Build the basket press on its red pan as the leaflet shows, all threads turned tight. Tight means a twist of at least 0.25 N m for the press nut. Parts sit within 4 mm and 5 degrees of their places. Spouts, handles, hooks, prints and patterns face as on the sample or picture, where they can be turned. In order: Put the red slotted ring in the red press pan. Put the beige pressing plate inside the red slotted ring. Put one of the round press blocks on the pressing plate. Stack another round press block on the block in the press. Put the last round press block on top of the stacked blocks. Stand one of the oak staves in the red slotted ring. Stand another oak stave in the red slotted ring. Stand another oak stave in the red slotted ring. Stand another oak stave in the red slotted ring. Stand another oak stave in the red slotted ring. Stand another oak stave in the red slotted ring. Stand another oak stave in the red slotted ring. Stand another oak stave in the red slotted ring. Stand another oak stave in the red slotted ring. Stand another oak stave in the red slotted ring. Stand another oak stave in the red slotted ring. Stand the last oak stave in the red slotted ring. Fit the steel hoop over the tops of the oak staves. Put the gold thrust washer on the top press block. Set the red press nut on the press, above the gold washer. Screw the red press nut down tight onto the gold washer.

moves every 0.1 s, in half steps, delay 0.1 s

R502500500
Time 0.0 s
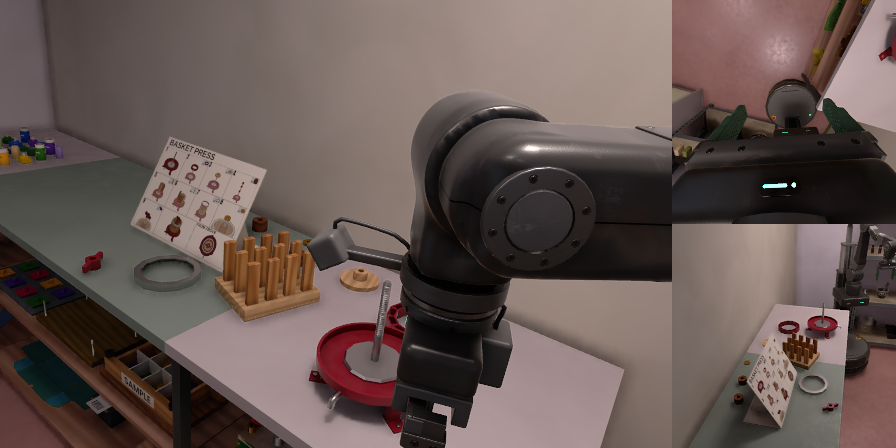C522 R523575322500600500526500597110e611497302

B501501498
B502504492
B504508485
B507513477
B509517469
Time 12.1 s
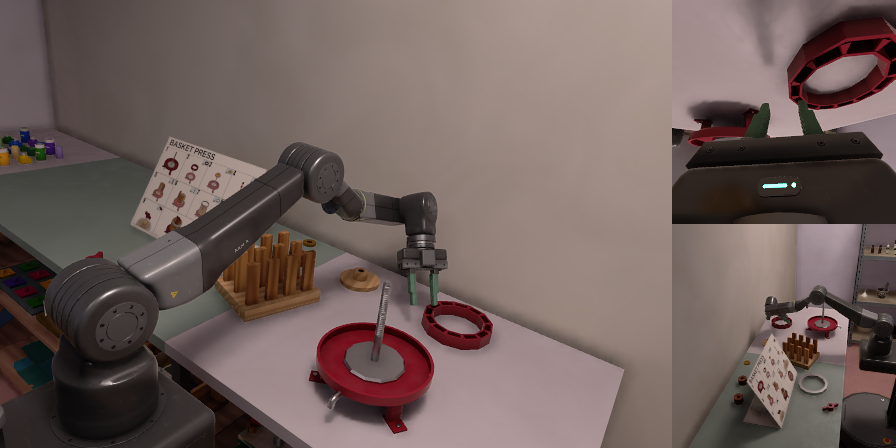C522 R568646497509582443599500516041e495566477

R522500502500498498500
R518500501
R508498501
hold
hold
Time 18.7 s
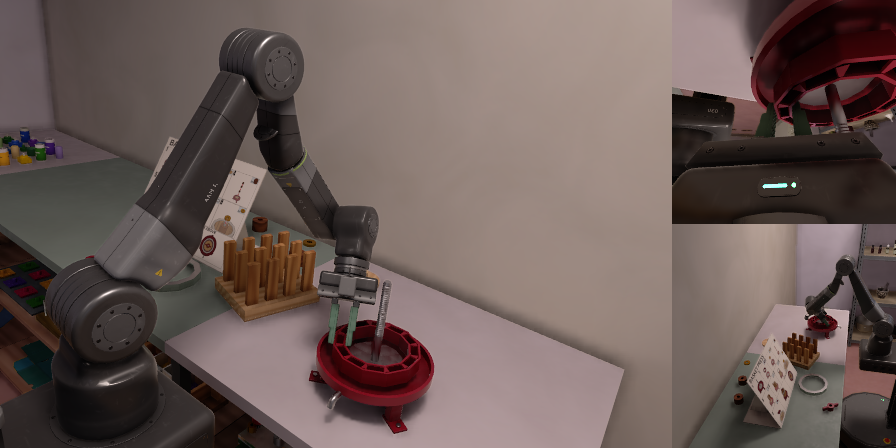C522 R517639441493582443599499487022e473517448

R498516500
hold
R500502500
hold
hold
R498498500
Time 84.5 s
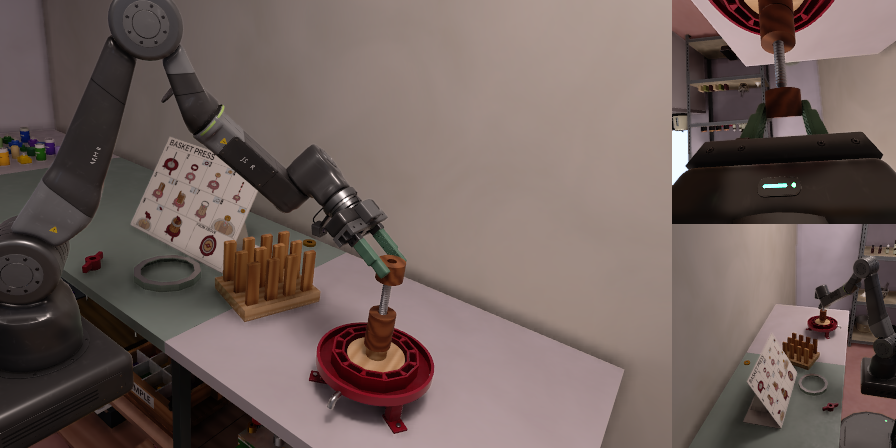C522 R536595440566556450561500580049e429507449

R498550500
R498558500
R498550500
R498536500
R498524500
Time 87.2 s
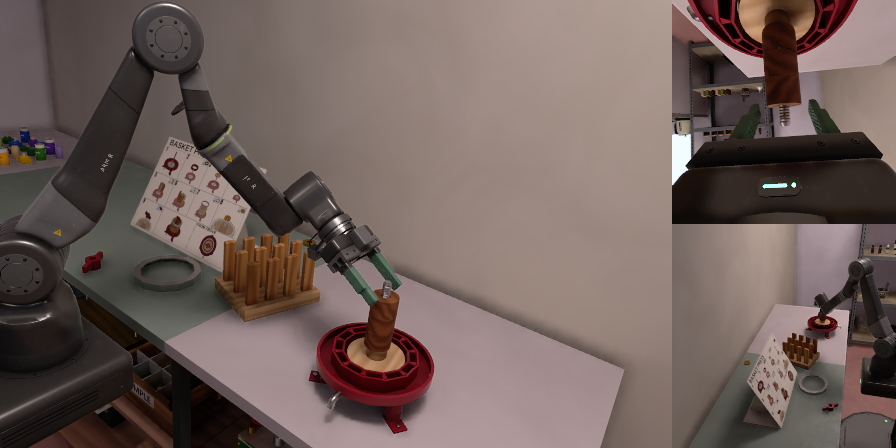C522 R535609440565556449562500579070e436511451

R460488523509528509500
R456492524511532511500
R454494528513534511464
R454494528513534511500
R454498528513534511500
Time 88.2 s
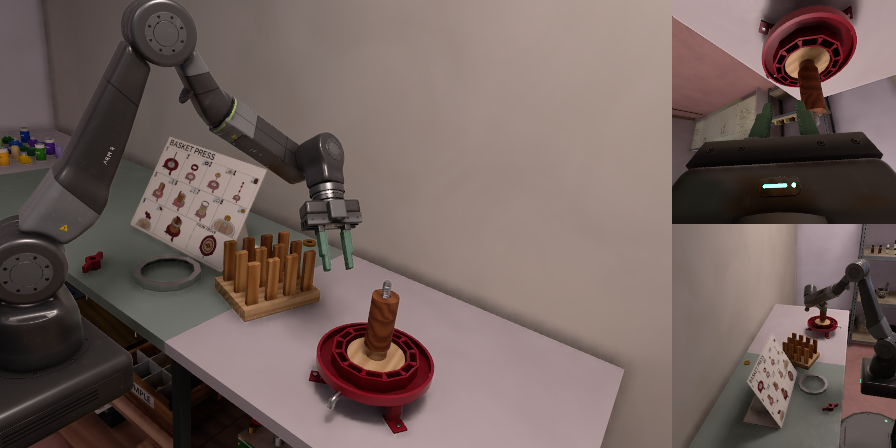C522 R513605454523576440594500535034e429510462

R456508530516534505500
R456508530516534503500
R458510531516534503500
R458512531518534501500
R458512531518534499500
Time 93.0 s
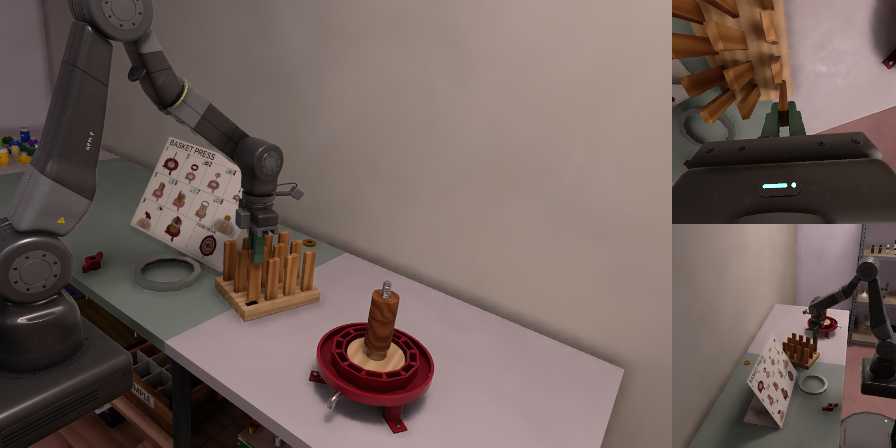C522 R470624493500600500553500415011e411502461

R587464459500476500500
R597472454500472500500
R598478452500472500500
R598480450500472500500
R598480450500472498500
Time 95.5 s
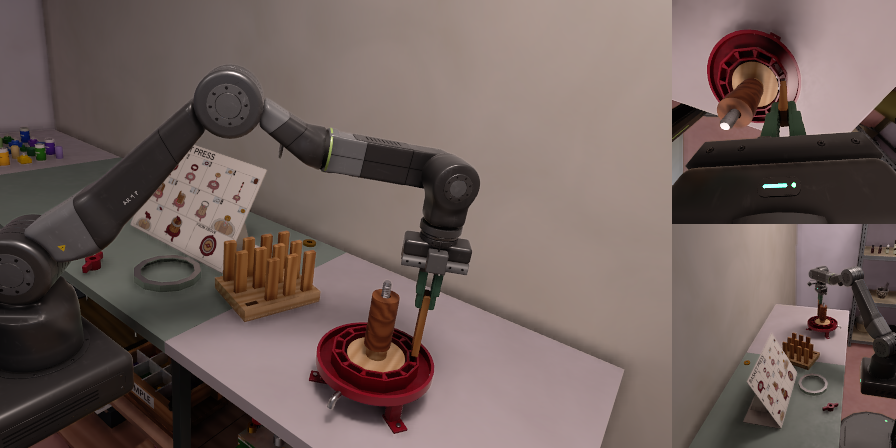C522 R552611438500600501599500486011e462531443

R494518502
R496522500
R498526500
R498528500
R498524500
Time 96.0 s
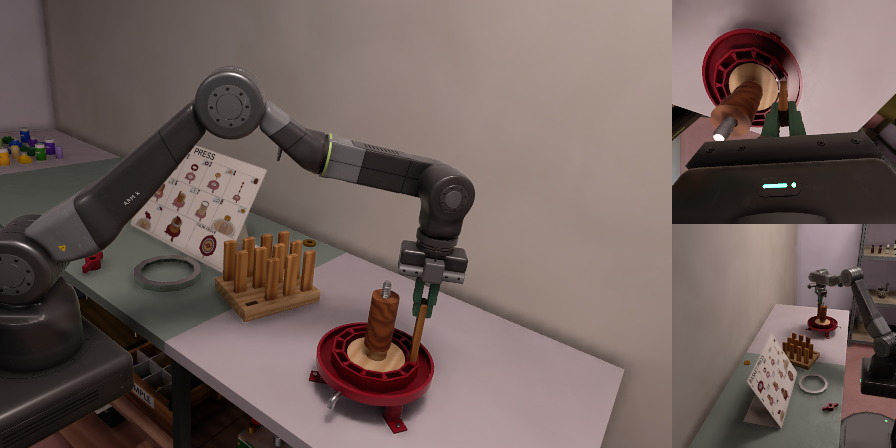C522 R552617439500600500599500487011e462532443

R496518500
hold
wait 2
R498500500500500500523
hold
hold
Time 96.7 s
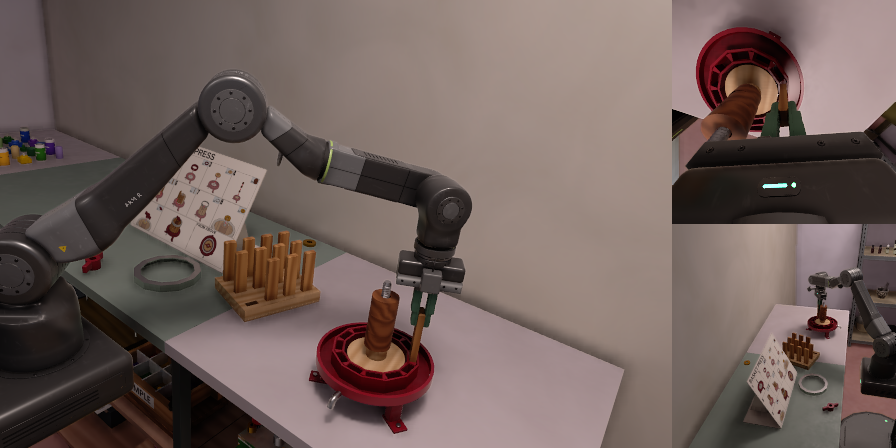C522 R552621439500600500599500487011e463533444

hold
hold
hold
R498490498
R498480498
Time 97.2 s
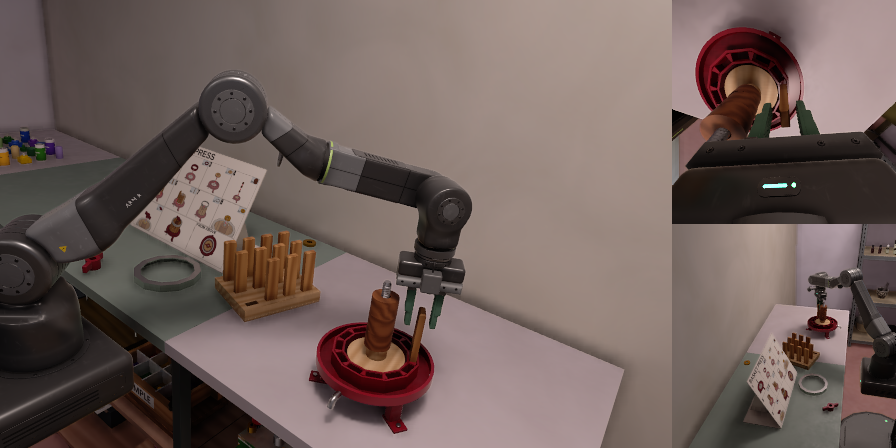C522 R552621439500600500599500487034e463533444

R496466500
R496454500
R496444506500502500500
R493438515500506500500
R487444535500512500500
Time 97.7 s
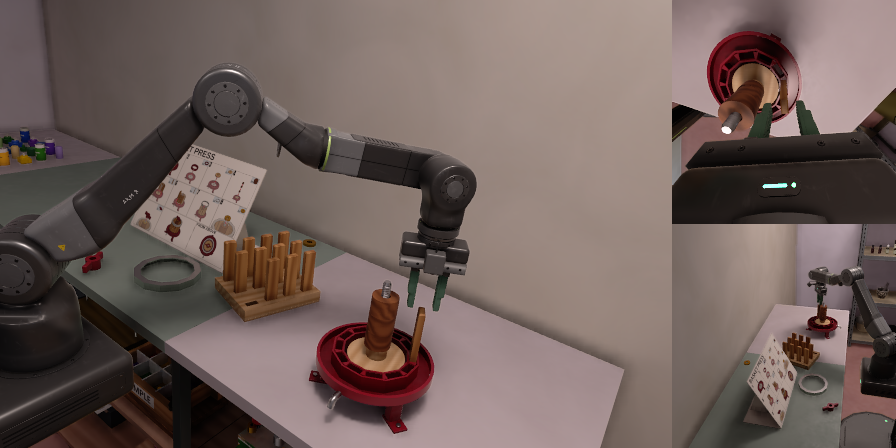C522 R552611439500600500599500486034e461530444

R479464560500518500500
R466488577500522500500
R448506582500524500500
R432512580500524500500
R422516574500526500500
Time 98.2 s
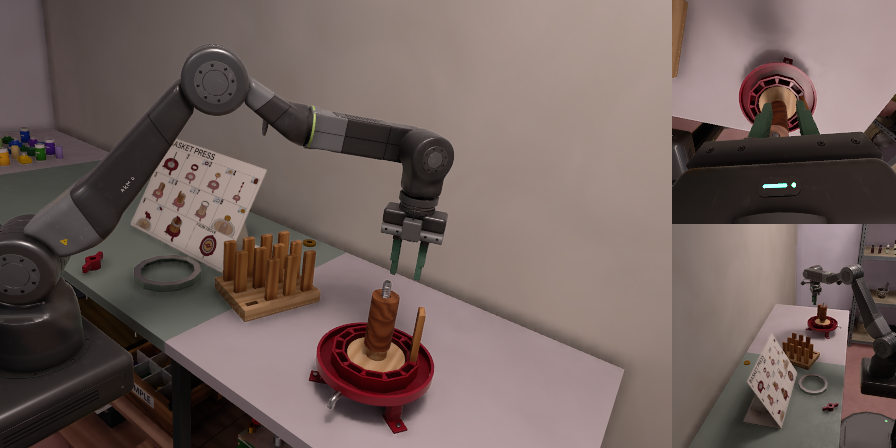C522 R543606457501600500595499468034e454524450

R415518569500526500500
R411520565500526500500
R409518563500526500500
R409518561500528502500
R408518559502528502500
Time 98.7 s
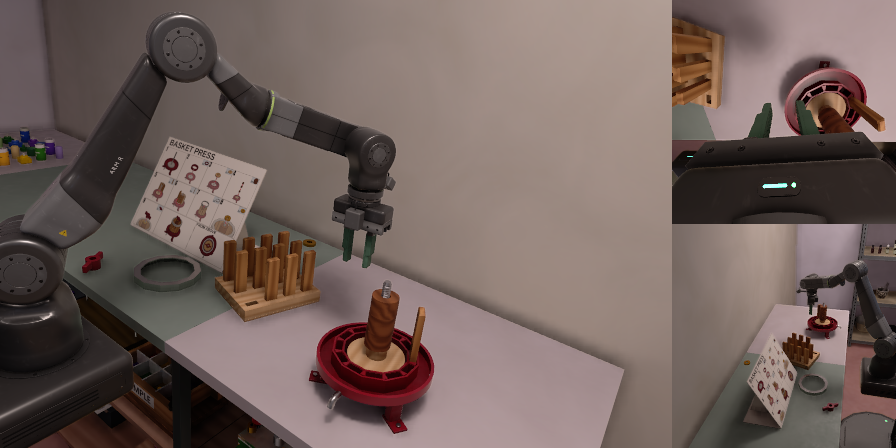C522 R521611475501600499584499446034e439514457

R406518560502526500500
R404516558500526500500
R404518558500526500500
R408520555500526502500
R410520553500526502500
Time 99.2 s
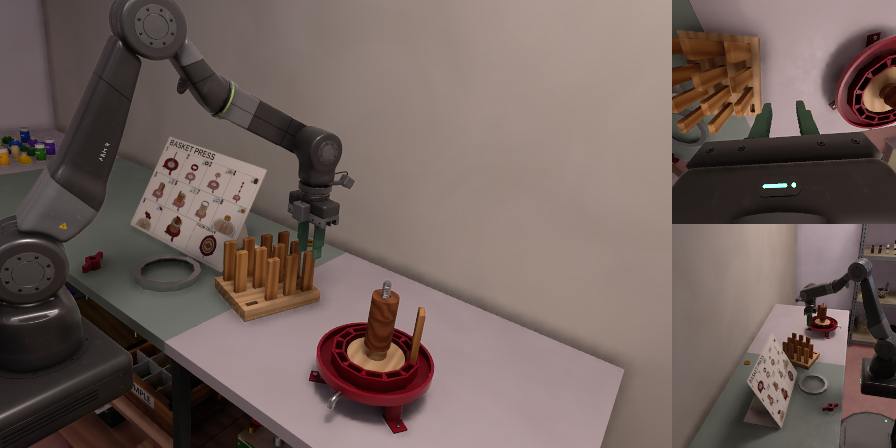C522 R496617491501600500568499427034e425508461

R421520546500522500500
R435520537502514500500
R454518526502508500500
R473516514
R487512507
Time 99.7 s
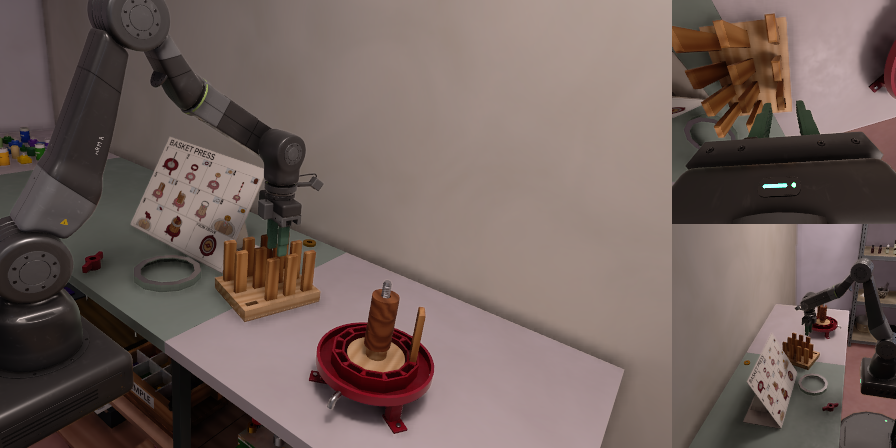C522 R479622501501600500557499418034e417505465

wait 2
R498498498
hold
R498502498
R498510498500500502500
R500522498
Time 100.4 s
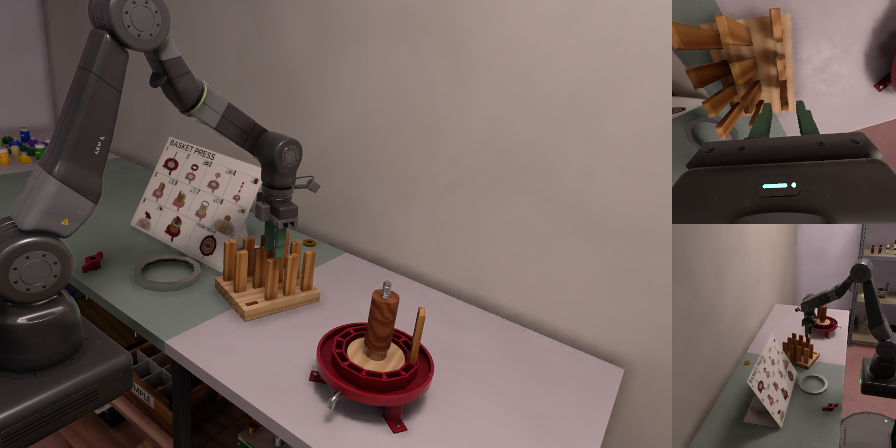C522 R478624502500600500557500418034e416506466

R500532498
R498534498
R498530498
R498522498500500500466
R498516498
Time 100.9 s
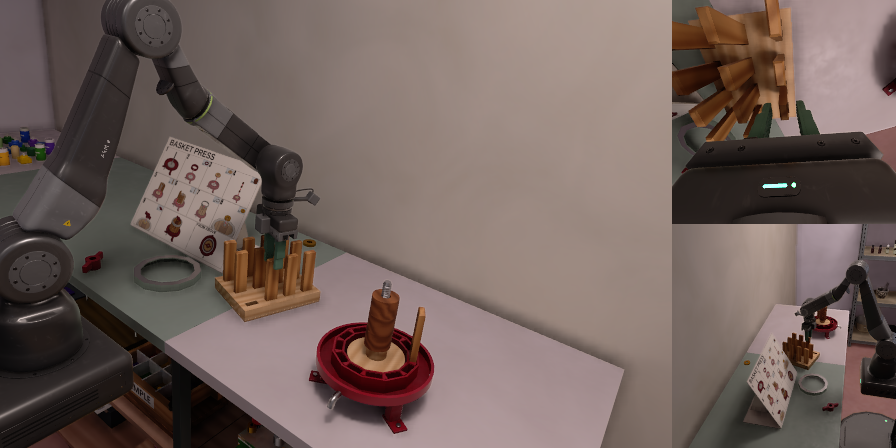C522 R479631502499600500557500418034e420508469

R498510500
hold
hold
hold
hold
R498488498
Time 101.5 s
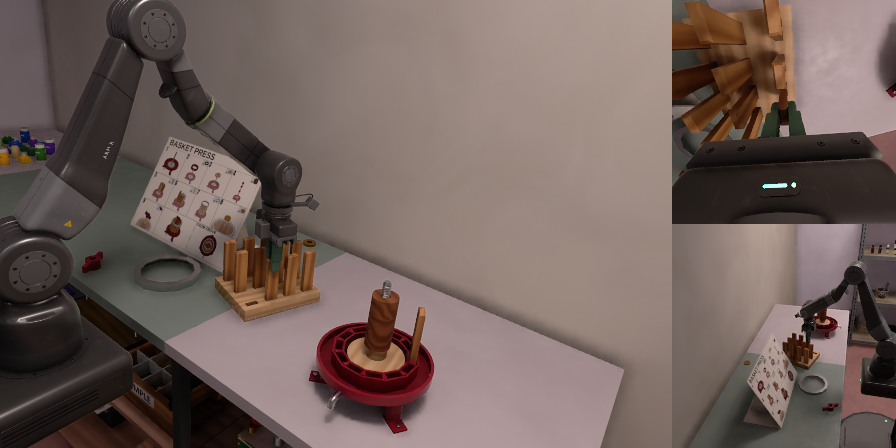C522 R479634502499600500557500418011e421509470

R498474498
R500460498
R502454494
R506452475500498500500
R514452451500496500500
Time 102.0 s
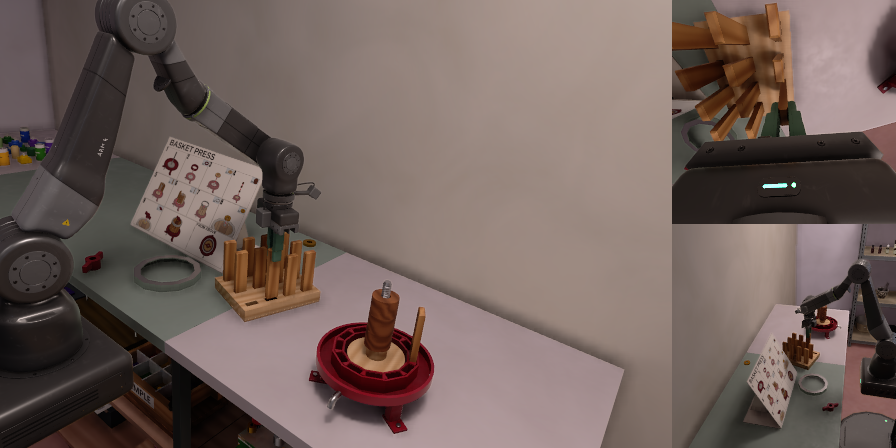C522 R479627501499600500557500418011e418507467

R524458422500494500500
R532466403500492500500
R536474393500492500500
R536478393500492500500
R536480393498492498500
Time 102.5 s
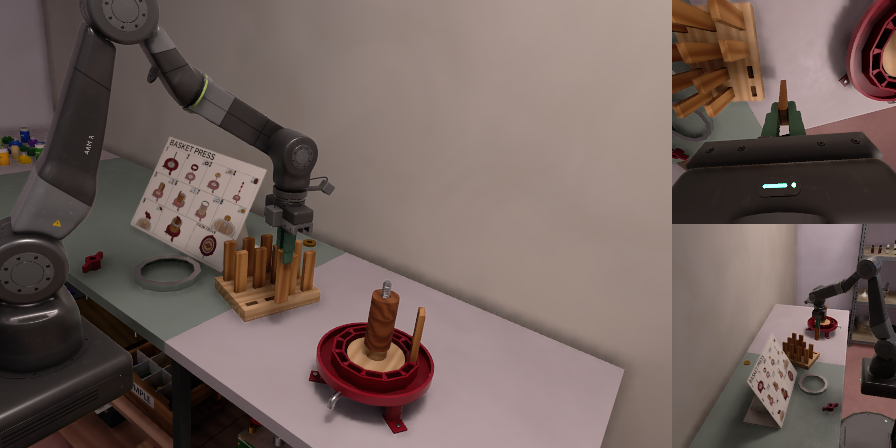C522 R487616478499600501562501422011e416503455

R538480395498492498500
R542480394498492500500
R544480396498492500500
R548480398500490500500
R552478402500490498500
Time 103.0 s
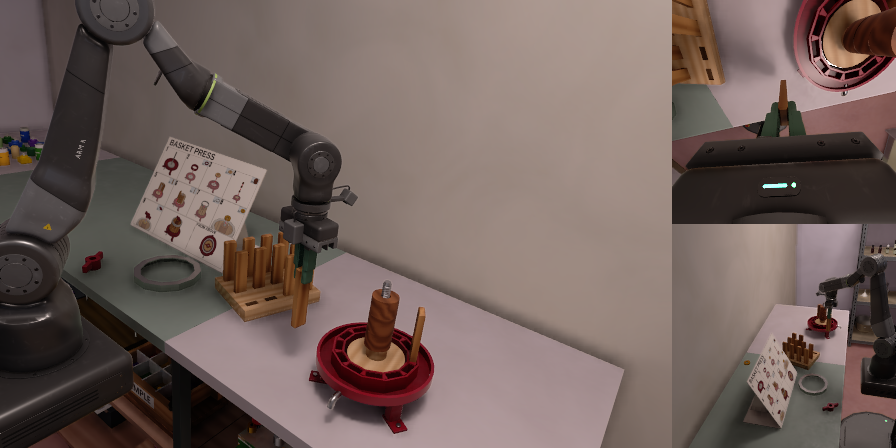C522 R498611450499600500568501427011e420502445

R559478405498492498500
R565478411498492500500
R574480422500492500500
R583482439500492498500
R590484469498492498500
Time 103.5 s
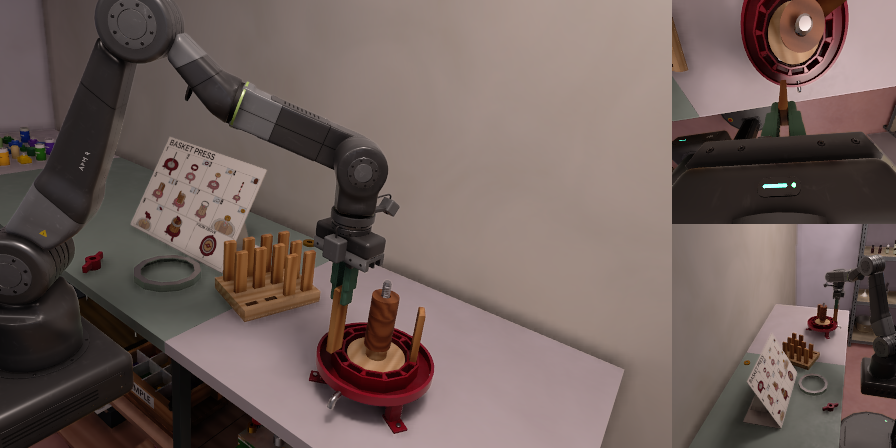C522 R516606427499600501574501433011e432507437

R596486496498492500500
R600494518500492500500
R598504526500492498500
R580518524500494498500
R558530519
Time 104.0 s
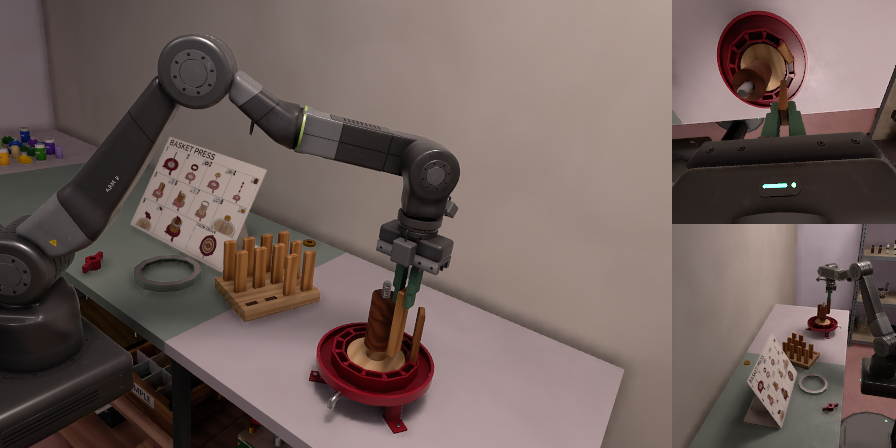C522 R540605427499600500578501438011e452520438

R531530510
R510522503
R500508500
hold
hold
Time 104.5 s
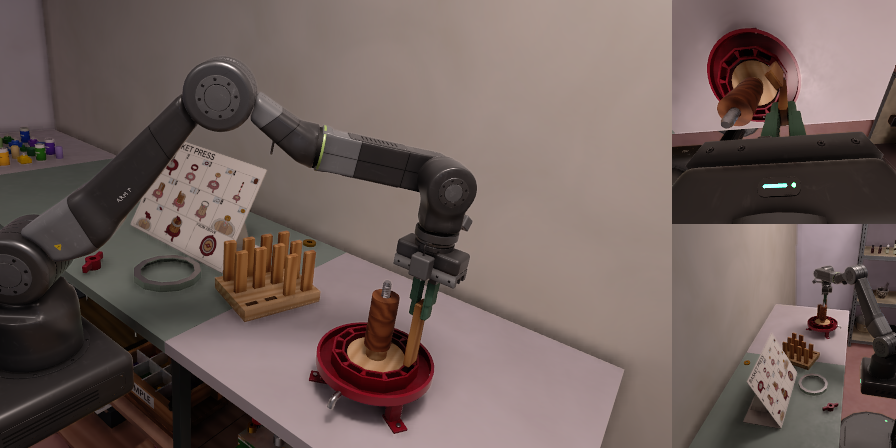C522 R548611430499600500579500439011e459528439

R496504500
R496510502500498498500
R496516502
R496516500
R496520500
R498522500
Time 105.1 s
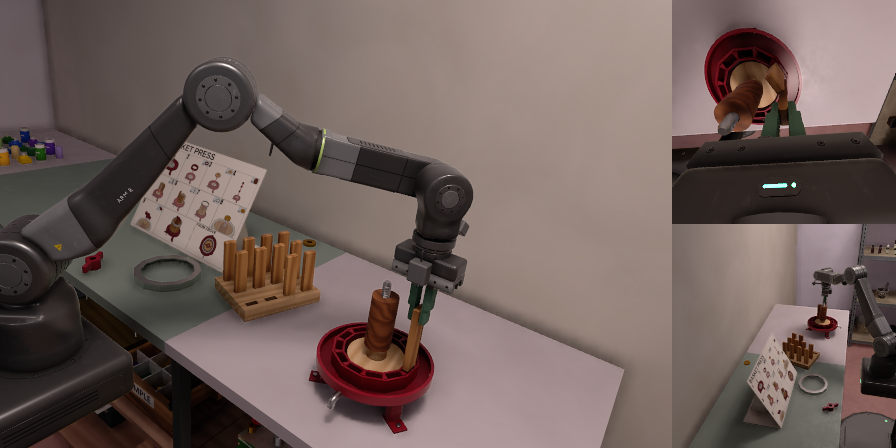C522 R548614430500600500580500439011e460528439

R498522500
R498520500
R496516498
R498512498
hold
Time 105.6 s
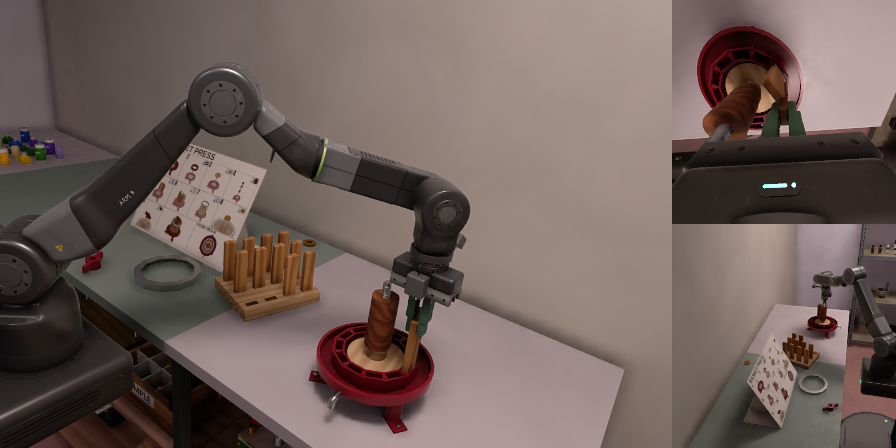C522 R548620430500600500580500439011e461530440

R498502500
hold
hold
R498498500
hold
hold
hold
R498498500500500500523
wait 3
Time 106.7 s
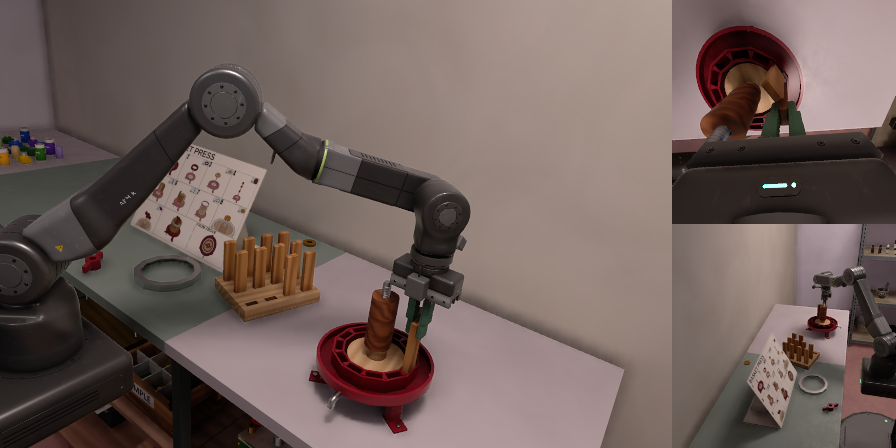C522 R548621430500600500580500439011e462530440

hold
hold
hold
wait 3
R496494498
R496486498
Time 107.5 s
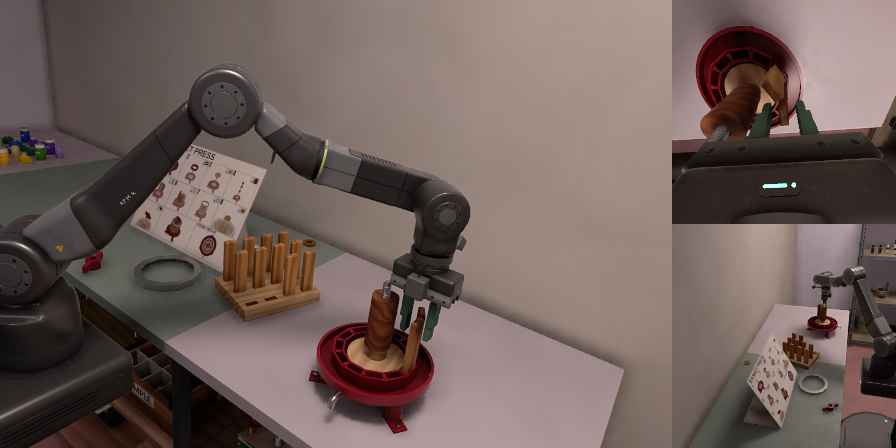C522 R548621430500600500580500439034e462530440

R496474500
R498458500
R494442502
R489424507500502500500
R477416518500504500500
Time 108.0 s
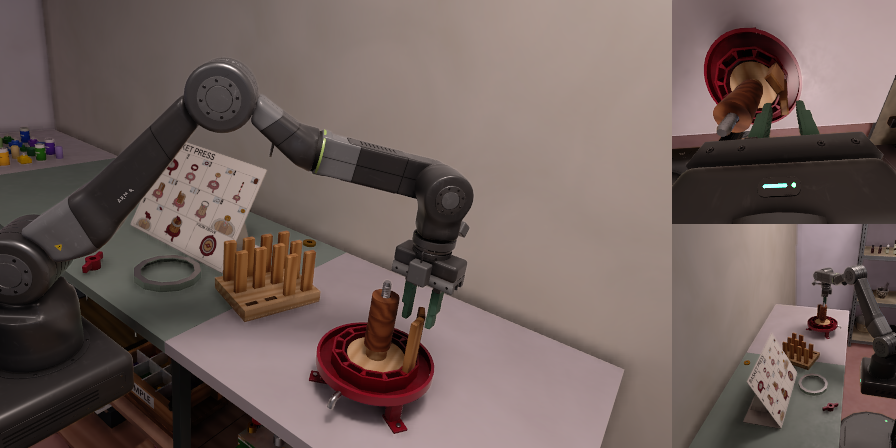C522 R548613430500600500580500439034e459528440

R461420533500506500500
R442438547500508500500
R427464560500508500500
R419488567500508500500
R417508571500506500500
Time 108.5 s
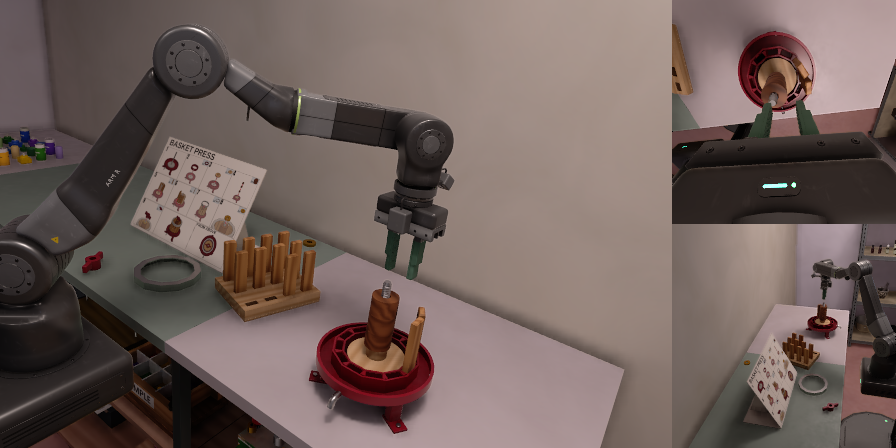C522 R537596440500600500576500435034e446516443

R417520569502506500500
R417526569502508500500
R417526569500508500500
R417526569500508502500
R417526569500508502500
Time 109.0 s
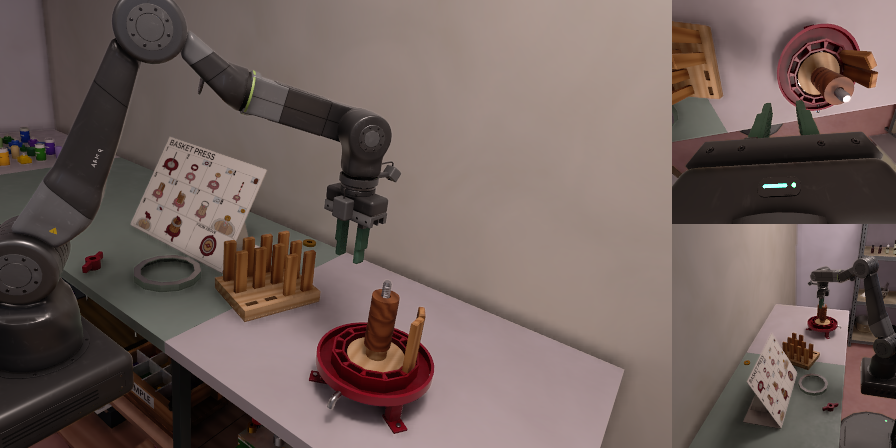C522 R515601459501600500571499430034e430507449

R419526567500508500500
R419526569502506500500
R417526569502506500500
R417526569500508500500
R419526569500508500500
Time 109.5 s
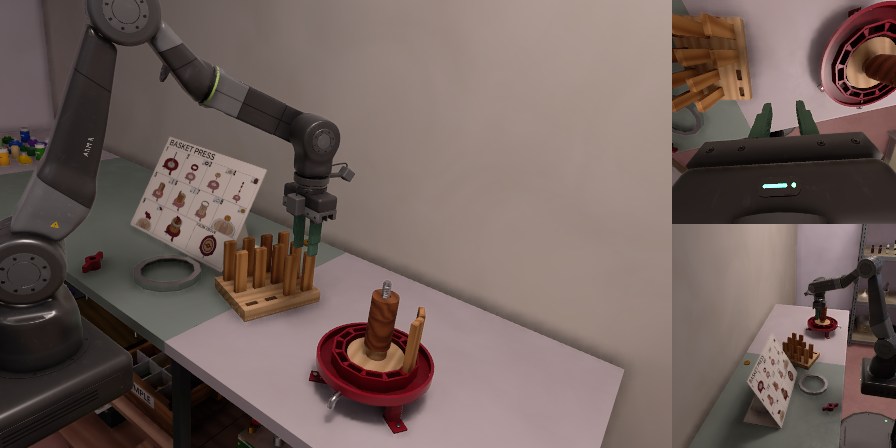C522 R494608477500600500567500425034e417503453

R419526569502508500500
R419528569502508502500
R421528566500506502500
R423528564500506500500
R428526558502506500500
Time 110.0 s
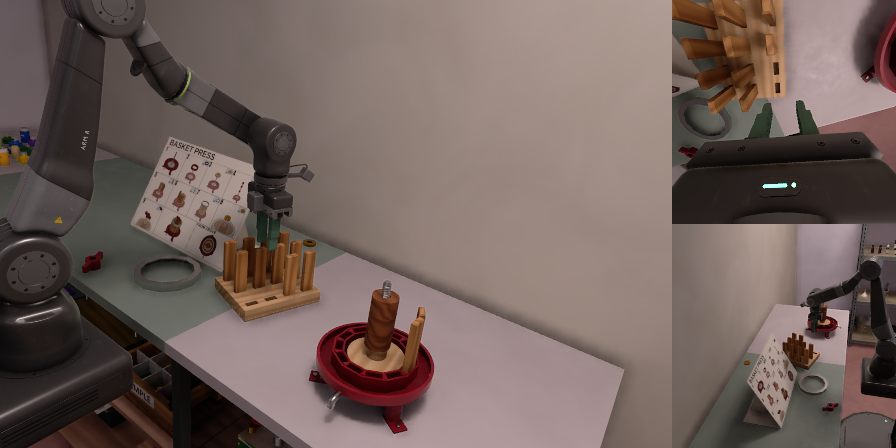C522 R473616495500600499561500421034e409501459

R442526547
R459524533
R476520520500502500500
R487514509
hold
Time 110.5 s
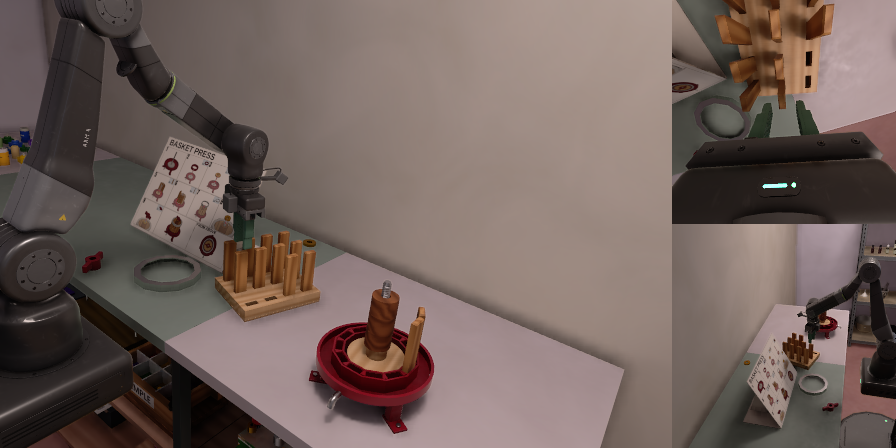C522 R460622506500600500559500419034e405502464

hold
hold
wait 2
R500500500
hold
R500500498
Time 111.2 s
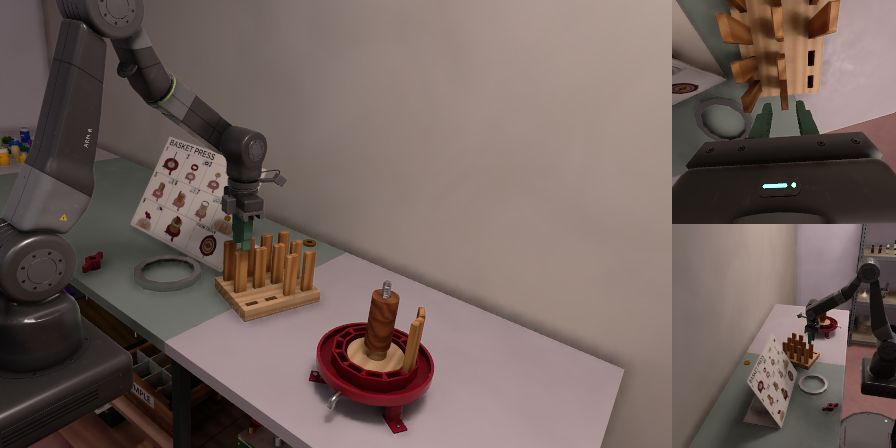C522 R459624507500600500558500419034e406502465

hold
hold
R500512498
R500526498502500502500
R500536498
R500538498500500500466
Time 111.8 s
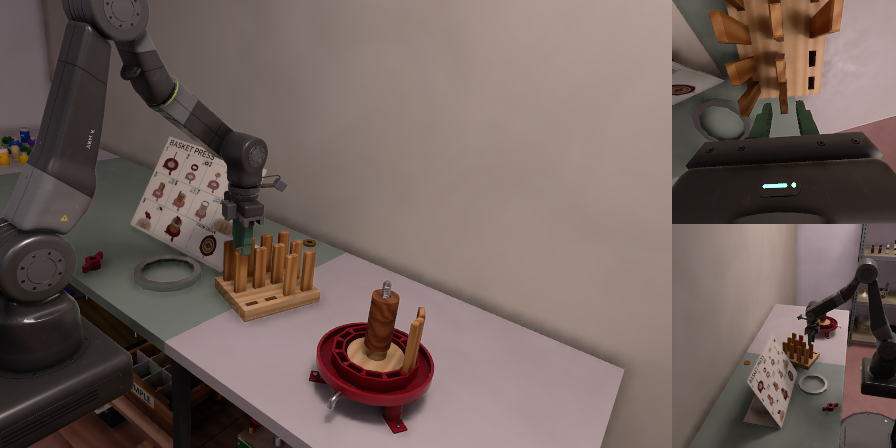C522 R459626507500600500558500419034e407503466

R500532498
R498522500
R498512500
hold
hold
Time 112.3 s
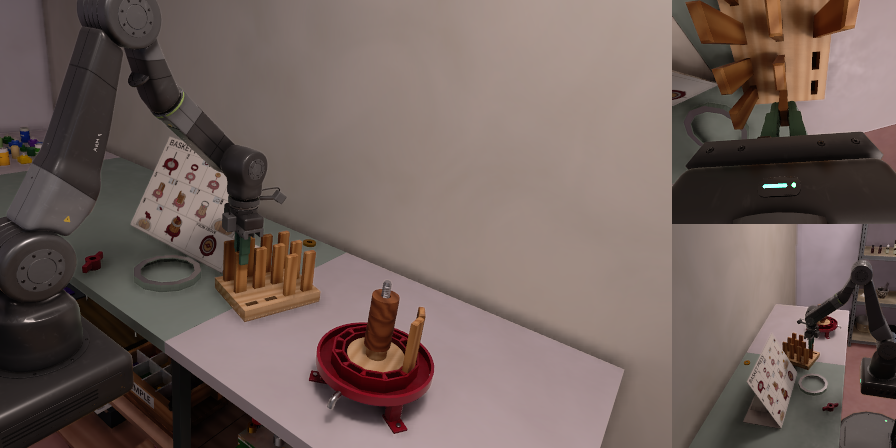C522 R459634507500600500558500419011e411505471

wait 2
R500488498
R500474498
R498462498
R502458496
R517454489500494500500
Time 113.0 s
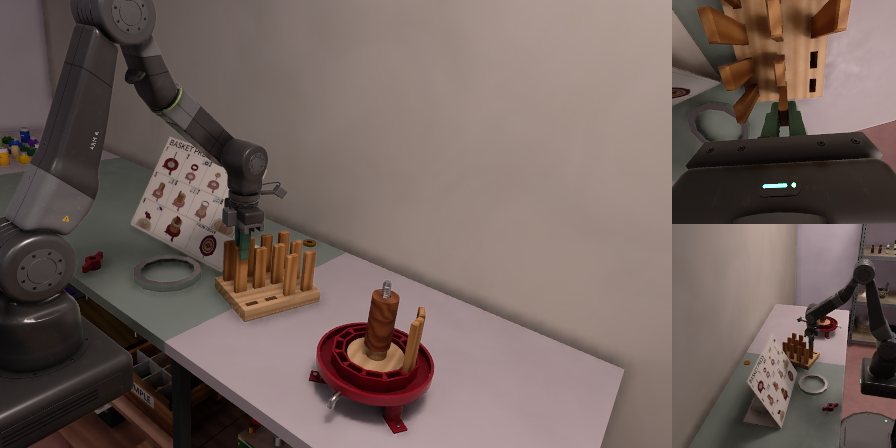C522 R460629507500600500558500419011e409504468

R534454477500488500500
R555460461500478500500
R572466450500468500500
R584474443500464500500
R586478443500462498500
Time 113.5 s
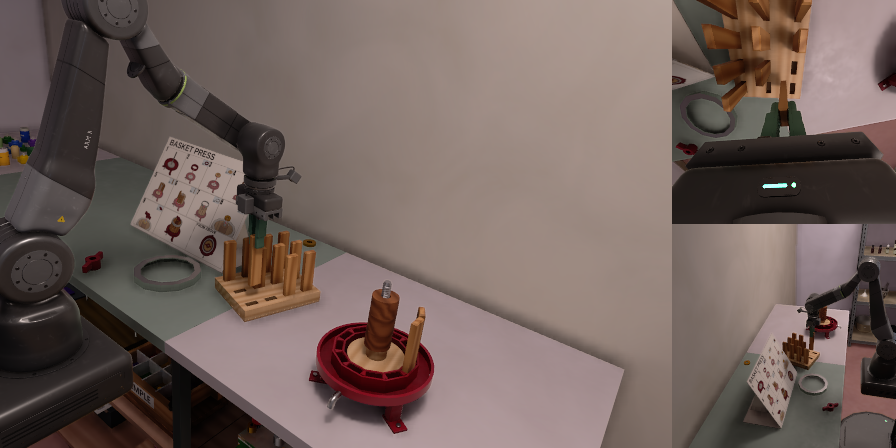C522 R471619500499600501570501429011e410502461

R586480443500462498500
R584482443498462498500
R584484443498462500500
R584482443500462500500
R584482443500462500500
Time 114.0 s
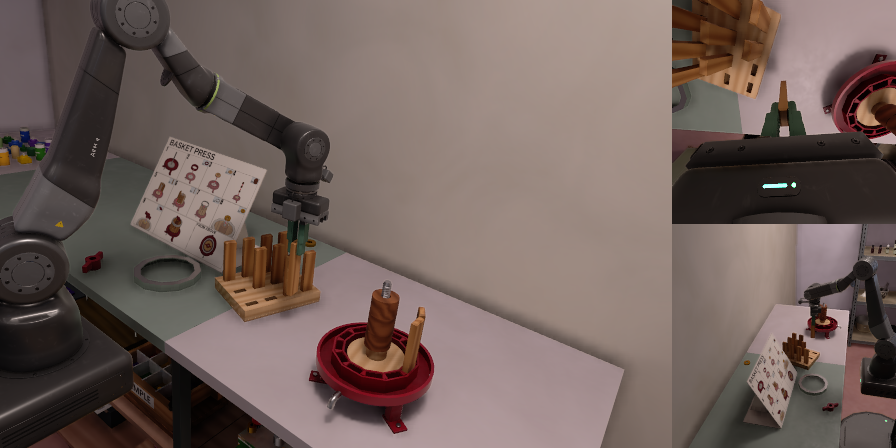C522 R494614485499600500590501457011e421505458

R584482441500462498500
R584482443500462498500
R584482443500462498500
R584482443500462498500
R582482443500462498500
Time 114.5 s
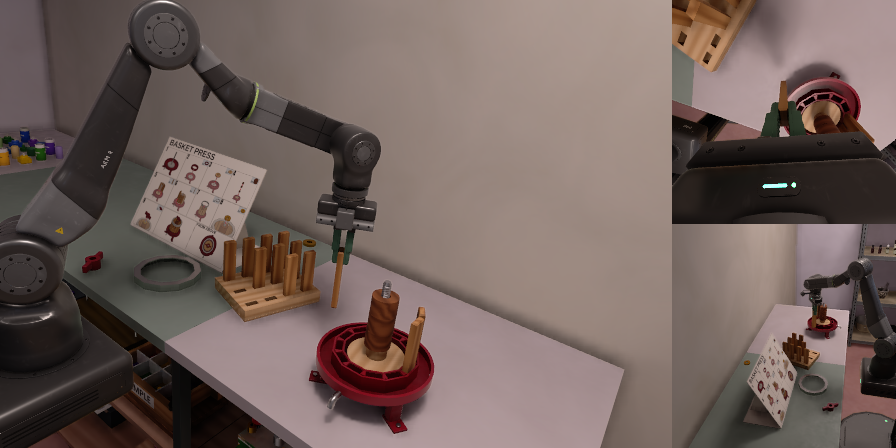C522 R517609470499600500600501491011e435511454

R582482443500462500500
R582484445500462500500
R582492445500464498500
R576500448500466498500
R563512457500474498500
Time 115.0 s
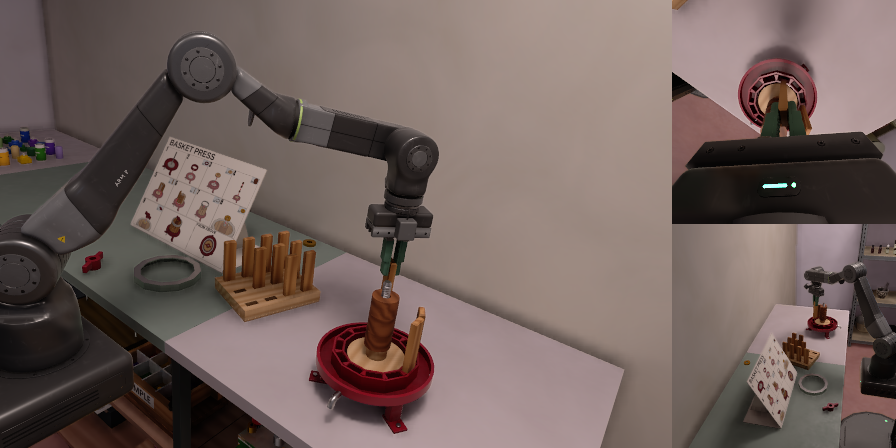C522 R540606455499600500597501525011e451521450

R546522468500484498500
R525522482500492498500
R509518493
R500508498
hold
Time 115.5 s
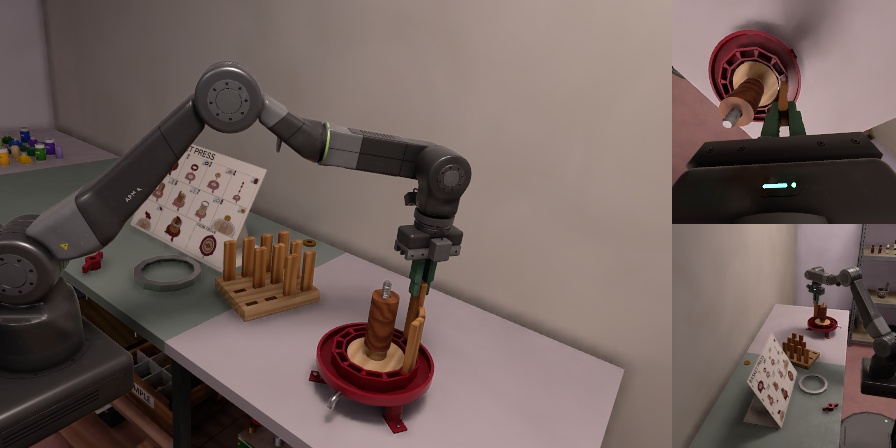C522 R551611447500600500592500539011e461530447

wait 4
R496498500
hold
hold
R496498500
hold
hold
R496504500
R496512502
